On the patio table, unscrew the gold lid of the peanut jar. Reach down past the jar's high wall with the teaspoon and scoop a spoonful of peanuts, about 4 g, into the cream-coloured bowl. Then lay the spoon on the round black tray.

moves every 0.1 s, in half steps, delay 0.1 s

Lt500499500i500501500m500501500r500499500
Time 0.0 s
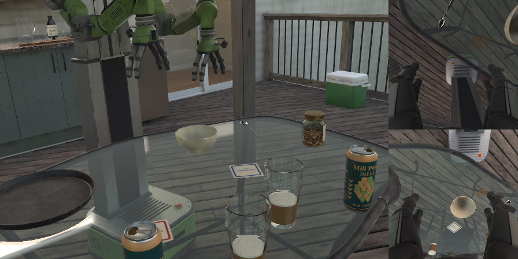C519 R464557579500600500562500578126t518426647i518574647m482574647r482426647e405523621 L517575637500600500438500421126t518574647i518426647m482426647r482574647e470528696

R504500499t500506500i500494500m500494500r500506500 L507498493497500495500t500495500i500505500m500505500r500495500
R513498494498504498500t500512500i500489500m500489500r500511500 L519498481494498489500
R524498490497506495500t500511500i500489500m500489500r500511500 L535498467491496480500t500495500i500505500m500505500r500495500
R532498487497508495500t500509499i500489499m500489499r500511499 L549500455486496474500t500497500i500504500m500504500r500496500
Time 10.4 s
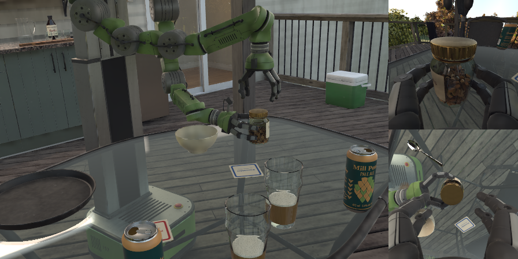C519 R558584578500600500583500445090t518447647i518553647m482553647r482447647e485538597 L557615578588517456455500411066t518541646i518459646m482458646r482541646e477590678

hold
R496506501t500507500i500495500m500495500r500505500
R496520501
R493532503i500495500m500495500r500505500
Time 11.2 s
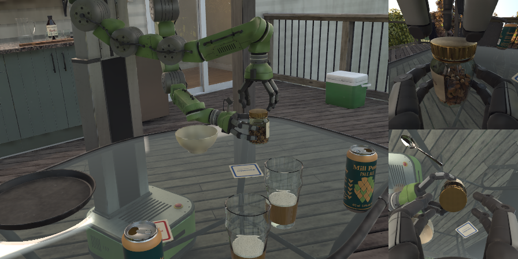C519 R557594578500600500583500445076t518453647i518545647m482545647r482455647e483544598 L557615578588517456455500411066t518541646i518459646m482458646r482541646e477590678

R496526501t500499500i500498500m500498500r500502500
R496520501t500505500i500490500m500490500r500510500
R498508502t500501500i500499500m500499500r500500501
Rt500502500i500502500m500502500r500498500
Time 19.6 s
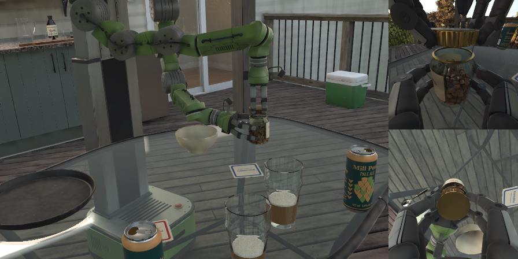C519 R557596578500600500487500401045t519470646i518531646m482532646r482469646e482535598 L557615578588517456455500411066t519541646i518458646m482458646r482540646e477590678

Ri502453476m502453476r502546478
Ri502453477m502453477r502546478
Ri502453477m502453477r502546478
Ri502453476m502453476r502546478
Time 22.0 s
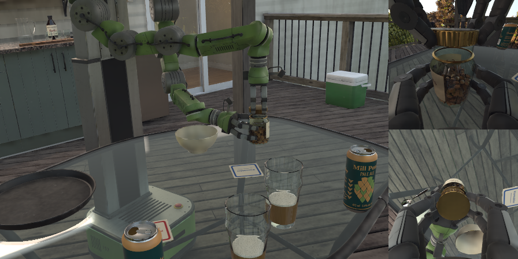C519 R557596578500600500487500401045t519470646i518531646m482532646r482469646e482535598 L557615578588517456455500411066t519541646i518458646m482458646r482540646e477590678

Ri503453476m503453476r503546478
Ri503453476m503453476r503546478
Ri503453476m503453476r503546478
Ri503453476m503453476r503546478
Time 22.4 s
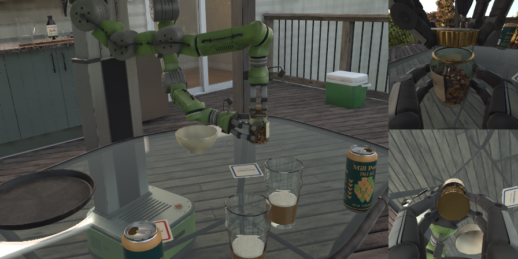C519 R557596578500600500487500401045t519470646i518531646m482532646r482469646e482535598 L557615578588517456455500411066t519541646i518458646m482458646r482540646e477590678

Ri503453476m503453476r503546478
Ri503453477m503453477r503546479
Ri503453477m503453477r503546479
Ri503453476m503453476r503546478
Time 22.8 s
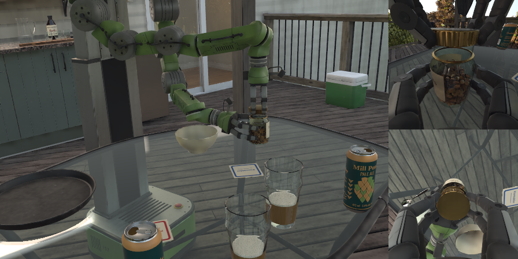C519 R557596578500600500487500401045t519470646i518531646m482532646r482469646e482535598 L557615578588517456455500411066t519541646i518458646m482458646r482540646e477590678

Ri503453476m503453476r503546478
Ri503453476m503453476r503546478
Ri503453476m503453476r503546478
Ri503453476m503453476r503546478
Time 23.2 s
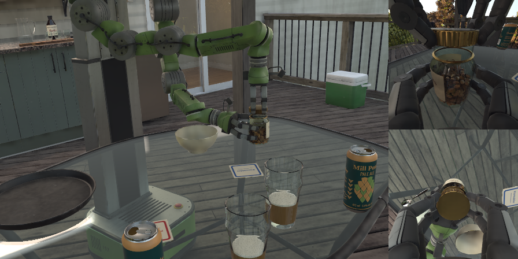C519 R557596578500600500487500401045t519470646i518531646m482532646r482469646e482535598 L557615578588517456455500411066t519541646i518458646m482458646r482540646e477590678

Ri503453476m503453476r503546478
Ri503453476m503453476r503546478
Rt498531487i503453476m503453476r504546478
Ri503453476m503453476r504546478
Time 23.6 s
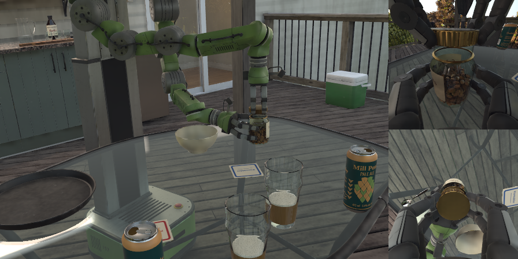C519 R557596578500600500487500401045t519470646i518531646m482532646r482469646e482535598 L557615578588517456455500411066t519541646i518458646m482458646r482540646e477590678

Ri503453477m503453477r504546479
Ri503453477m504453477r504546479
Ri503453477m503453477r504546479
Ri503453477m503453477r504546479
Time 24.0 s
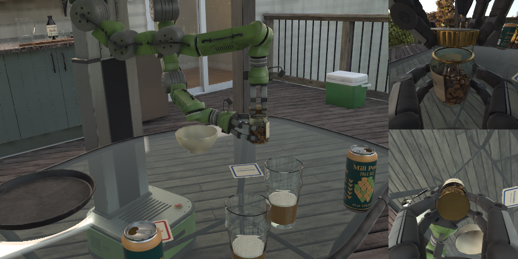C519 R557596578500600500487500401046t518470646i518531646m482532646r482469646e482535598 L557615578588517456455500411066t519541646i518458646m482458646r482540646e477590678

Ri503453477m503453477r504546479
Ri503453477m503453477r504546479
Ri503453477m503453477r504546479
Ri503453477m503453477r504546479
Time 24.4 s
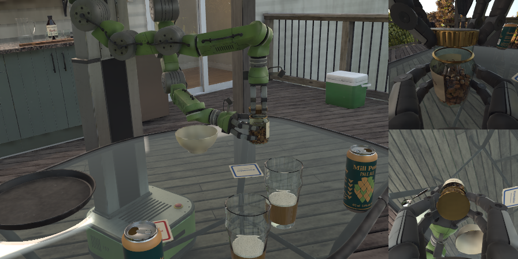C519 R557596578500600500487500401046t518470646i518531646m482532646r482469646e482535598 L557615578588517456455500411066t519541646i518458646m482458646r482540646e477590678

R496496499i503453477m503453477r504546479
R496488499i503453477m503453477r503546479
R492482497500502500500i503453477m503453477r503546479
R484478487500508500500i503453477m503453477r503546479
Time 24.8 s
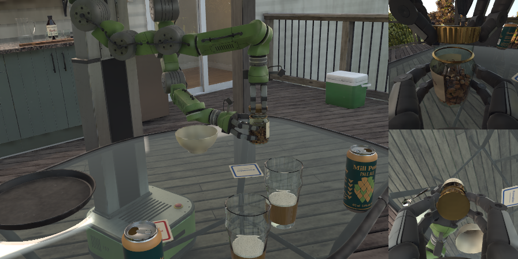C519 R557594578500600500487500401046t518470646i518531646m482532646r482469646e482534598 L557615578588517456455500411066t519541646i518458646m482458646r482540646e477590678

R472478473500514500500i503453477m503453477r503546479
R454484455500520500500i503453477m503453477r503546479
R439492438500526500500i503453477m503453477r503546479
R430496429500528500500i503453477m503453477r503546479
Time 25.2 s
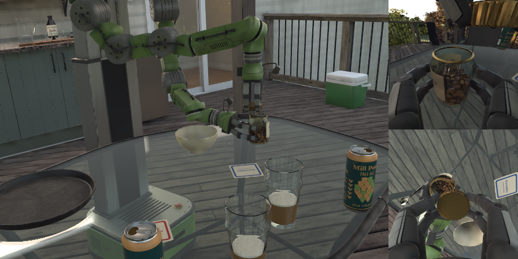C519 R548591569501600500472500404046t518470646i518531646m482532646r482469646e475537594 L557615578588517456455500411066t519541646i518458646m482458646r482540646e477590678

R430506427500528502500i503453477m503453477r503546479 L498492502
R441534438500530502500i503453477m503453477r503546479 L499474504
R456562455500530502500i503453477m503453477r503546479 L504464515500498500500
R472586473500526502500i503453477m503453477r503546479 L512470538500494500500
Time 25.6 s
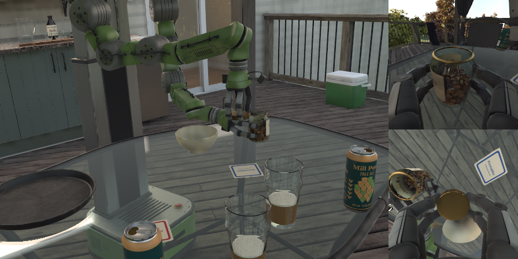C519 R536598555500600500452500412046t518470646i518531646m482532646r482469646e467544589 L557611579588517456456500410066t519541646i518458646m482458646r482540646e477589679

R484594485500522500500i503453477m503453477r503546479 L521482564500492500500
R487590492498518500500i503453477m503453477r503546479 L528490581500490500500
R491574495498516500500i503453477m503453477r503546479 L532496592500490500500
R494554497i503453477m503453477r503546479 L532498596498488498500
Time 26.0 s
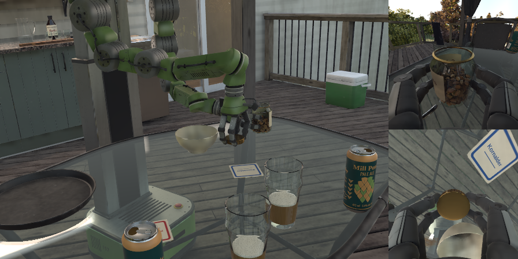C519 R533617552499600500440500420046t518470646i518531646m482532646r482469646e465554588 L563609596591518462461500408066t519541646i518458646m482458646r482540646e474590689

R496536499500504498500i503453477m503453477r503546479 L532498596498488498500
R498528500i503453477m503453477r503546479 L532496594500488498500
R498524502t500522493i502467488m502467488r502532489 L532496594500488498500
Rt500505499i501492499m501491499r501508499 L532498594500488500500
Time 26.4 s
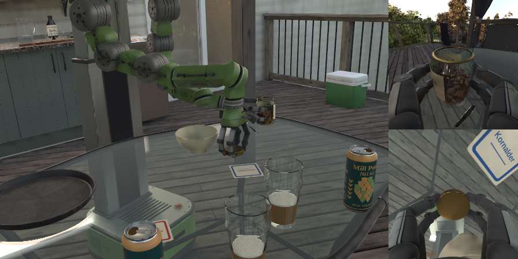C519 R533624552500600500438500421046t518469646i518531646m482532646r482468646e465557588 L571609616594517469469500405066t519541646i518458646m482458646r482540646e468590699

R498496502t500499500i500501500m500501500r500499500 L532498594500488500500
R496484501t500499500i500501500m500501500r500499500 L532498592500486498500
R498468502r500501500 L529498585500488498500
R501452508t499500500i500500499m500500499r500501500 L522498568500490500500
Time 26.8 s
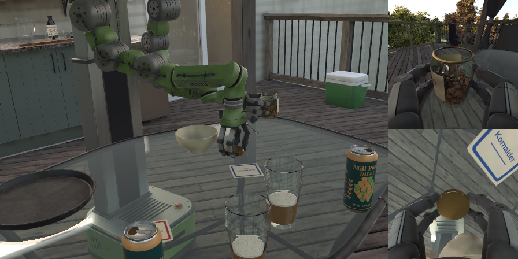C519 R533621552500600500438500421051t519467646i518534646m482534647r482466647e464556588 L578609636596517477477500403066t519541646i518458646m482458646r482540646e462589703

R504448513500502500500t499495500i500505500m500504500r500496500 L513498549
R505458517t500487500i500512500m500511500r500488500 L507498523
R506472515500500500500t500481500i500519500m500518500r500480499 L501498508500498498500
R503486509t500482500i500518500m500518500r500481500
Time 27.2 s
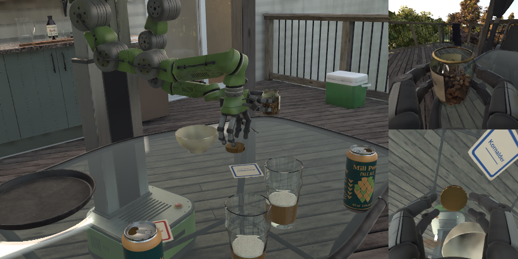C519 R534612555500600500438500422073t518455646i518544647m482544647r482456647e465553590 L580609643596517480480500402066t519541646i518458646m482458646r482540646e460588704

Rt500489500r500488500
Ri500505500r500495500 L498496498
Rm500502500
hold
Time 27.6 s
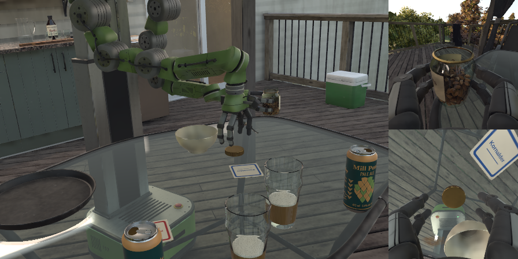C519 R535612555500600500438500422095t518445646i518555646m482555647r482444647e465553590 L580609643597517480480500402066t519541646i518458646m482458646r482540646e460588704

hold
hold
Rt500497501i500503501m500503501r500497501
Rt500491501i500509501m500509501r500491501
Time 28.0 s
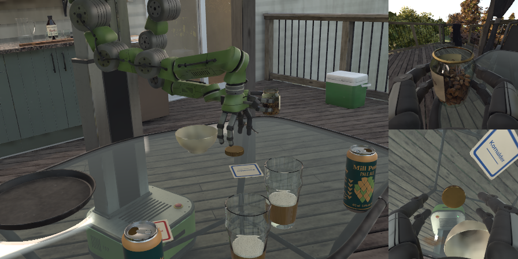C519 R535612555500600500438500422097t518444647i518556647m482556647r482444647e465553590 L580609643597517480480500402066t519541646i518458646m482458646r482540646e460588704

Rt500489501i500514500m500514500r500486500
Rt500486499i500515499m500514499r500486499
Rm500510499r500490499
hold
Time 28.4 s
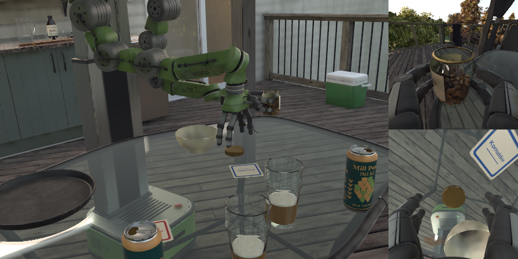C519 R535612555500600500438500422126t518428647i518573646m482573646r482427646e465553590 L580609643597517480480500402066t519541646i518458646m482458646r482540646e460588704

Rt500498500i500501500
hold
R498498502t500505500i500496500m500496500r500504500
R499500506500502500500t500513500i500491500m500491500r500509500
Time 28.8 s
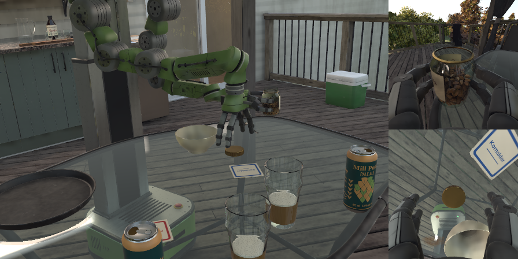C519 R535612555500600500438500422126t518427647i518573646m482573646r482427647e465553590 L580609643597517480480500402066t519541646i518458646m482458646r482540646e460588704

R502500512i500487500m500488500r500512500
R505500517500504500500t500510500i500488500m500488500r500512500
R507500519500506500500t500506500i500488500m500488500r500512500
R509500524500508500500t500504500i500488500m500488500r500512500
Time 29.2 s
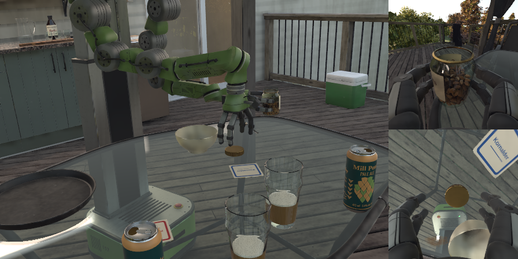C519 R536612559500600500435500424100t518442647i518558647m482559647r482441647e466553591 L580609643597517480480500402066t519541646i518458646m482458646r482540646e460588704

R510500526500508500500t500504500i500488500m500488500r500512500
R512500530500508500500t500505500i500488498m500488499r500512499
R513500534500510500500t500507500i500488493m500488494r500512494
R513502536500512500500t500508500i500487487m500488489r500512489
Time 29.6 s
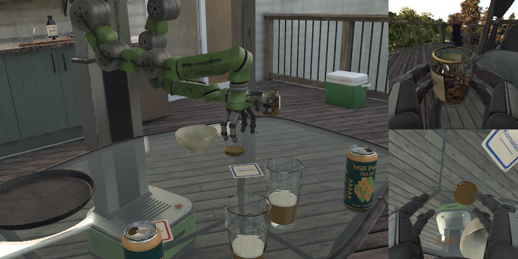C519 R539613565499600500430500428079t518448647i518542644m482543645r482457645e468553594 L580609643597517480480500402066t519541646i518458646m482458646r482540646e460588704

R514500539500512500500t500509498i500488486m500488485r500512485
R514500539500510498500t500509494i500489490m500489489r500511489
R516500539500510498500t500509491i500490496m500490494r500510494
R515500537502512500500t500510488i500490499m500490498r500510498
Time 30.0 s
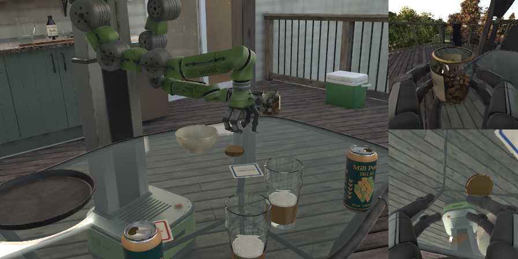C519 R543614573500600500425500434052t518460641i518528631m482529631r482471631e469554598 L580609643597517480480500402066t519541646i518458646m482458646r482540646e461588704

R515498537502512500500t500512489i500495500m500495500r500505500
R515500537500510500500t500510493i500495500m500495500r500505500
R514498539500510500500t500508497i500496500m500495500r500505500
R514498539500512500500t500507499m500496500r500504500
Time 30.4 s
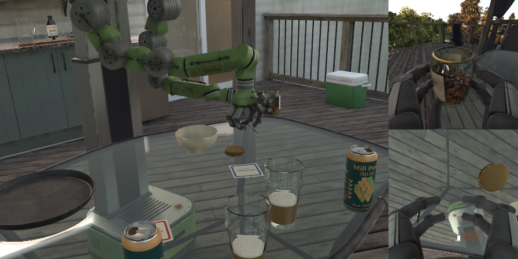C519 R546614581499600500419500441032t518473631i518521631m482522631r482478631e472553601 L580609643597517480480500402066t519541646i518458646m482458646r482540646e461588704

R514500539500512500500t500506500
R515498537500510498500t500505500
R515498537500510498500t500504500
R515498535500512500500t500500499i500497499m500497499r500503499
